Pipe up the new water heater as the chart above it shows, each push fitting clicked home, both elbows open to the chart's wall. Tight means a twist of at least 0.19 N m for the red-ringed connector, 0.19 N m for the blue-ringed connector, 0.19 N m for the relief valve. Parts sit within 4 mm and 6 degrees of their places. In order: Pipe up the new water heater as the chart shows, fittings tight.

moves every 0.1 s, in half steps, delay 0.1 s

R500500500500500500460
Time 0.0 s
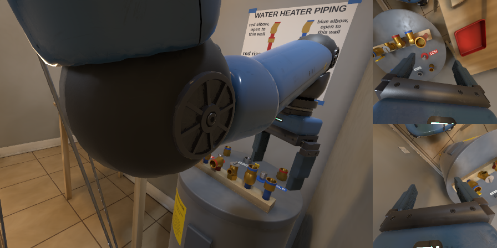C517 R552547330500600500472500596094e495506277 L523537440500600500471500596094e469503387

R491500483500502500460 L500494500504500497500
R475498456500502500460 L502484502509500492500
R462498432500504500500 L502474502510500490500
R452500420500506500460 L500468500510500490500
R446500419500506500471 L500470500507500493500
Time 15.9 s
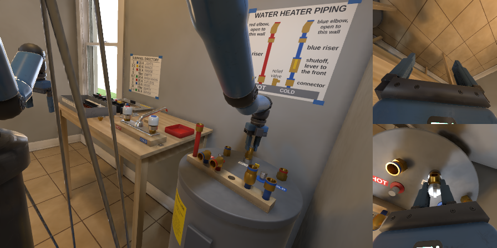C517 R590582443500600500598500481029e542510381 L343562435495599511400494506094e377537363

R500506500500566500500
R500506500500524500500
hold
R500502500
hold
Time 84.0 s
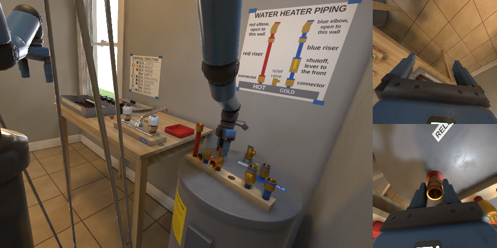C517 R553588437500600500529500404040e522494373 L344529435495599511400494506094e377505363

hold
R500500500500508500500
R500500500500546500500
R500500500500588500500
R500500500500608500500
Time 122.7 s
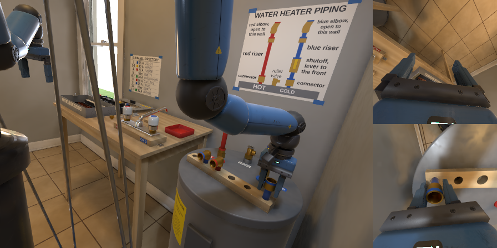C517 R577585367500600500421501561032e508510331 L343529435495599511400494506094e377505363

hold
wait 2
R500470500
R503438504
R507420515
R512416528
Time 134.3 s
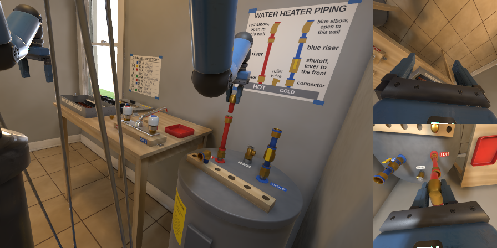C517 R554526437510599513421500561032e517501363 L344529435495599511400494506094e377505363

R500510502
hold
hold
R500500498
hold
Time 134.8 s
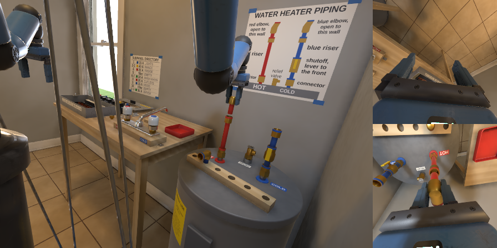C517 R554527437509599513421500561032e517501364 L344529435495599511400494506094e377505363

hold
hold
hold
R498504500
R498510502
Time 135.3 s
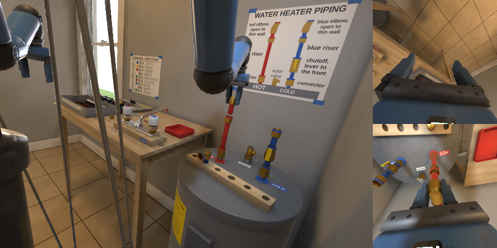C517 R554528437509599513421500561032e517501363 L344529435495599511400494506094e377505363

R498518502
R500526500
R500528498
R500528500
R500526500
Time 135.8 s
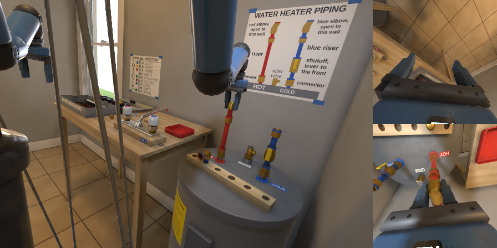C517 R554535438509599512421500561032e516502362 L344529435495599511400494506094e377505363

R500528500
R500536498
R500548500
R500548502
R500548498
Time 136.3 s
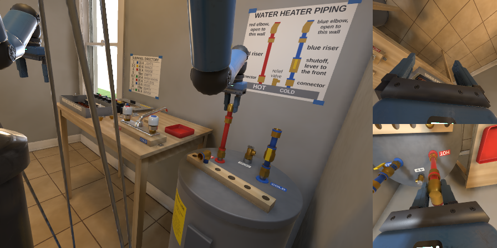C517 R554536438511598515421500561032e515502361 L343529434495599511400495506094e377504362

hold
hold
R500532498
R500518498
R500506498
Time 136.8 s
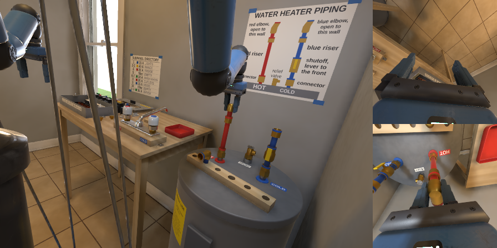C517 R554536438511598515421500561032e515502361 L343529434495599511400495506094e377505363

R500496498
R498494498
hold
hold
R500494498
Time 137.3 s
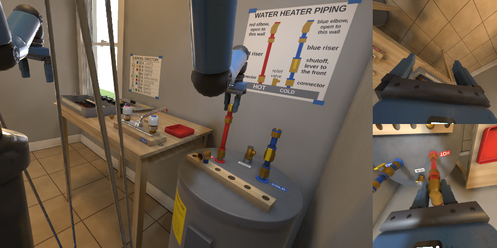C517 R554536438510599513421500561032e515502361 L344529435495599511400494506094e377505363

hold
hold
R500496500498500502516
R500498500500500502500
hold
hold
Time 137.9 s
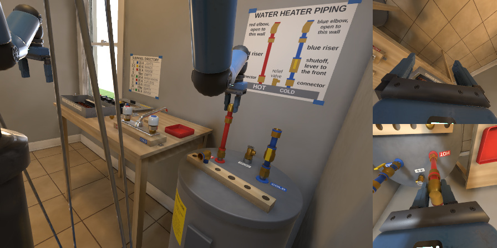C517 R554536438510599513421500561032e515502361 L343529435495599511400494506094e377505363

hold
hold
hold
hold
R500466498
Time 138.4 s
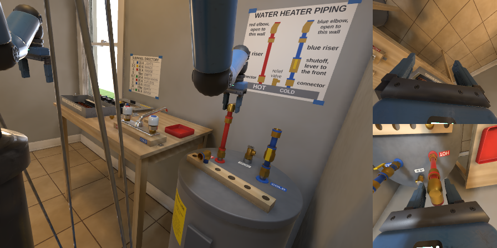C517 R554536438509599513421499561048e516502361 L344529435495599511400494506094e377505363

R497436496
R490440490
R480464481
R467506466
R457544455498502500500
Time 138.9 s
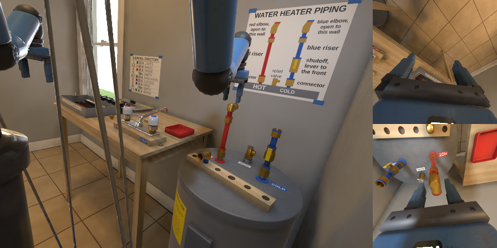C517 R549527432509599513421499561048e514503360 L344529435495599511400494506094e377505363

R452572450493504503500
R454584450487508509500
R456590453484510513500
R459594459483512516500
R464596462481512518500
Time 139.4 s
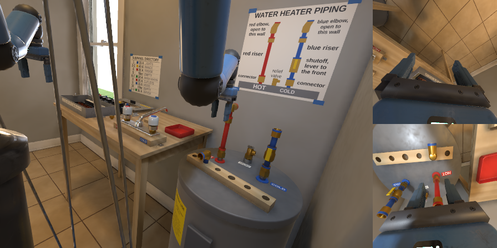C517 R538548420501600501426500567048e507508348 L343529435495599511400494506094e377505363

R467596466481512518500
R474590472487510515500
R480582479490508510500
R489558488495504505500
R497532496
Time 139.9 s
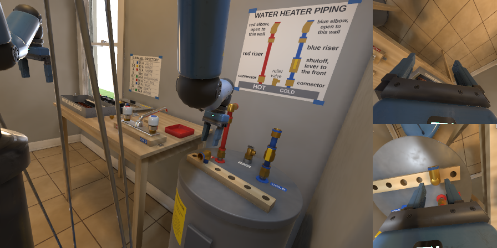C517 R531572414489599489431501573048e507508346 L344529435495599511400494506094e377505363

R500512500
hold
hold
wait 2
R500518500
R500534502
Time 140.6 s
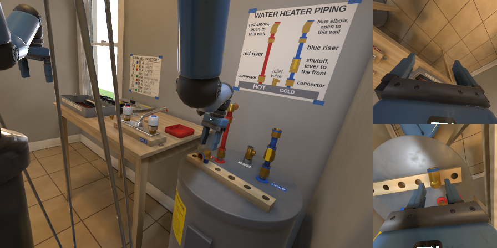C517 R531573414490599490431500573048e507508346 L343529435495599511400494506094e377505363

R502540502
R502542500
R500540500
R500534500
R500520500
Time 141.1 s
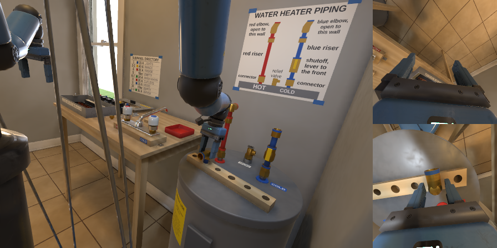C517 R531585414489599489431501573048e508507349 L344529435495599511400494506094e377505363

hold
hold
R500498498500500502472
hold
R500500500
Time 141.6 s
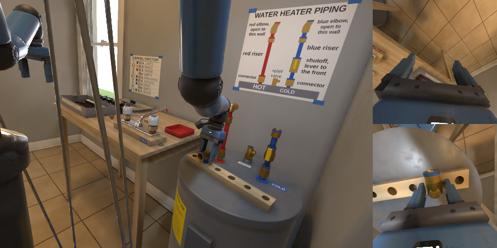C517 R531586414489599490431500573047e508507349 L343529435495599511400494506094e377505363

hold
hold
hold
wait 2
R500464500502506500500
R502426502504516499500
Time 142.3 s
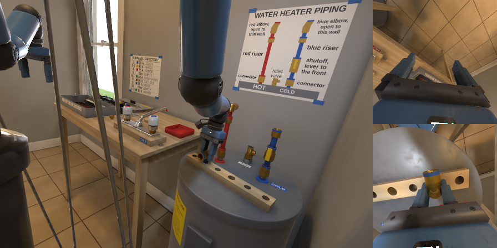C517 R532581414489599491434499575032e508508348 L344529435495599511400494506094e377505363

R513404502508548498500
R524400499512580498500
R538406499514598499500
R550414496513604502500
R558424495513604506500
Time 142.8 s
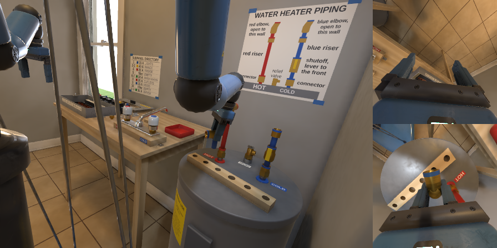C517 R539558414489599509498490600032e506509340 L343529435495599511400494506094e377505363

R562430496511604506500
R564436496510604508500
R568440495510604508500
R572442492508604509500
R575444490506604511500
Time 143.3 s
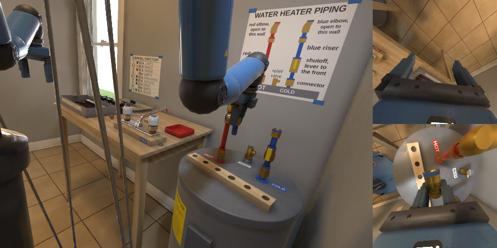C517 R558540413500597525583486555032e510509340 L343529435495599511400494506094e377505363

R579448487504604511500
R583450486502604512500
R588454483498602513500
R592458482496598513500
R590470483494582513500
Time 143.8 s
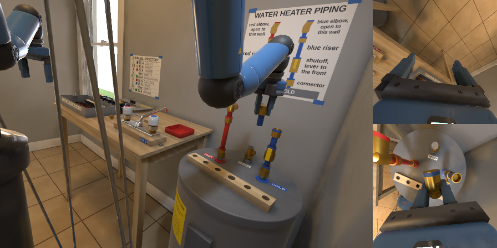C517 R581527409511597519593497462032e522505348 L343529435495599511400494506094e377505363

R582484482494558511500
R555500487495530507500
R523512493496510503500
R506510497
hold
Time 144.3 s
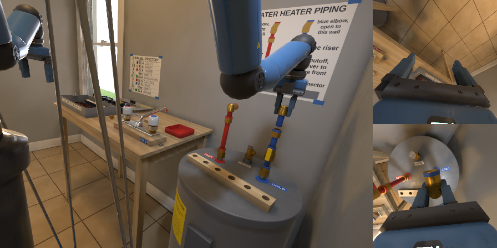C517 R594528406510599512578500438032e531500353 L344529435495599511400494506094e377505363

hold
R498500500
hold
hold
hold
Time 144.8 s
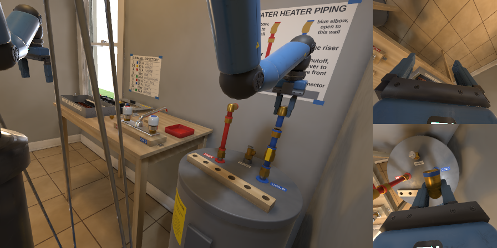C517 R594528407510599512579500438032e531500353 L344529435495599511400494506094e377505363

hold
R500502500
R500510502498498500500
R500520502
R500524500
R500528498
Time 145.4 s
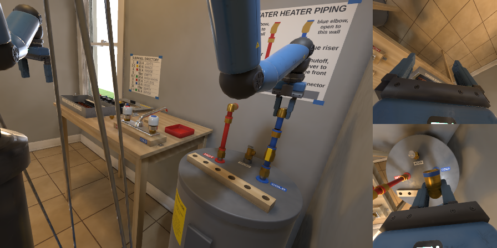C517 R594531407510599511579499439032e530501352 L343529435495599511400494506094e377505363

R500528500
R500528500
R500526500
R500534498
R502546500
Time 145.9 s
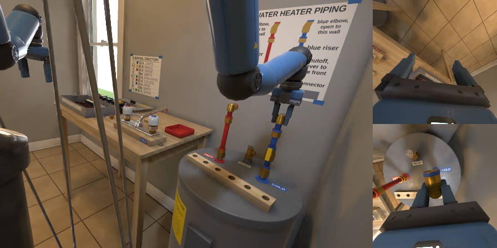C517 R594536407510599512579499439032e530501351 L343529434495599511400495506094e377504363

R502548500498500502500
hold
hold
R500532500
R500518498
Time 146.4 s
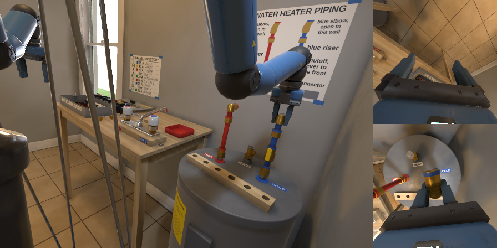C517 R594536407511598513579499439032e529502351 L342530434496599511400495506094e377505363

R500506498
R498496498
R498494498
hold
hold
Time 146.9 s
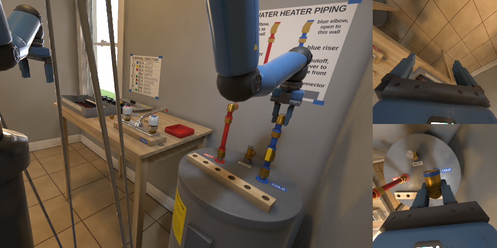C517 R594536407510599512579500439032e529502351 L344529435495599511400494506094e377505363

hold
hold
R500496500498500500516
R498498500500500500500
hold
hold
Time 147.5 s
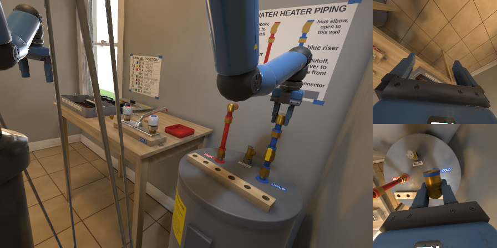C517 R594536407510599513579500439047e529502351 L344529435495599511400494506094e377505363

hold
hold
hold
hold
hold
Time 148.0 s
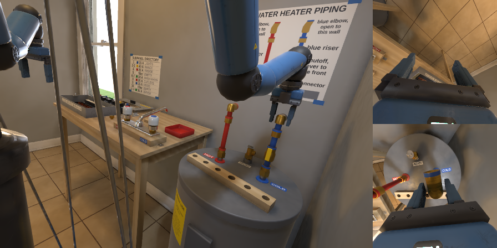C517 R594536407510599512579500439048e529502351 L344529435495599511400494506094e377505363

R500474498
R500450498500496500540
R495452497501478496540
R488466490502456489540
R478478482499434484540
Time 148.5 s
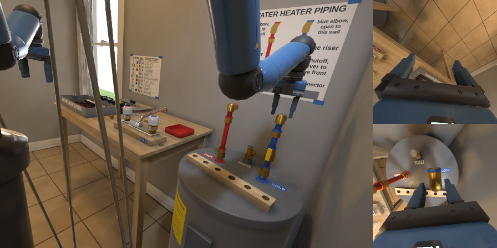C517 R592526405512598516591495459054e529502351 L344529435495599511400494506094e377505363

R473484477496416480540
R470488473490410478533
R470492473483410473500
R472494473478412472500
R473496475474412472500
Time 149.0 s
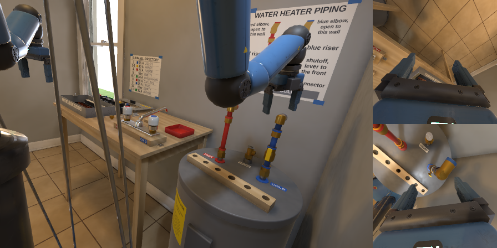C517 R584523398522596516587474542094e520506344 L343529435495599511400494506094e377505363

R475496474472412471500
R475494474472412471500
R475494474470412471500
R473496475470412473500
R471498475471410477500
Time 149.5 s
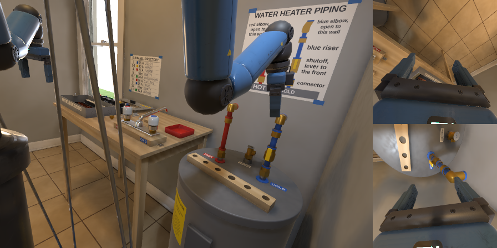C517 R578522392534593514526476594094e509510336 L343529435495599511400494506094e377505363

R471498475472410479500
R468498473475410485500
R464498474476412492500
R465500476480424500500
R470500479484442503500
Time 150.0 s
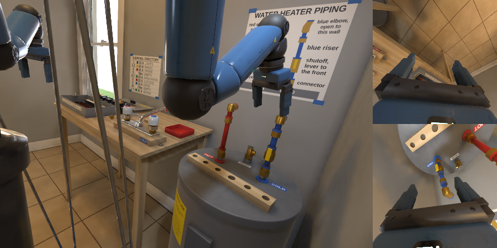C517 R569521385531593521447498585094e501511328 L343529435495599511400494506094e377505363

R474500481489468508500
R479502484492488510500
R490500490493498507500
R497500496
hold
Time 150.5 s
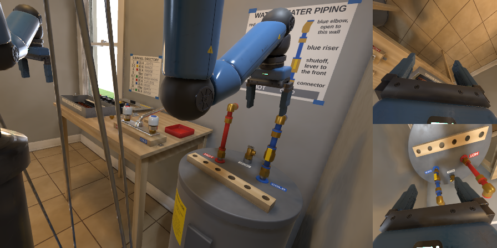C517 R565522381522596519435500576094e501511328 L343529435495599511400494506094e377505363

hold
hold
hold
hold
hold
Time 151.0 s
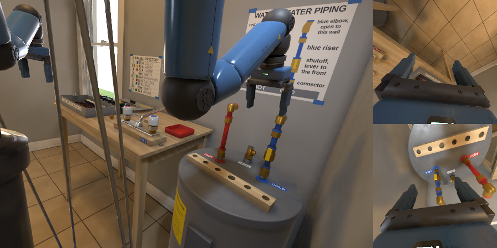C517 R565522381522596519435500576094e501511328 L343529435495599511400494506094e377505363

hold
hold
hold
hold
hold
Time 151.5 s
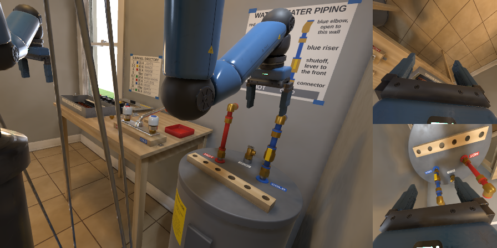C517 R565522381522596519435500576094e501511328 L343529435495599511400494506094e377505363

done
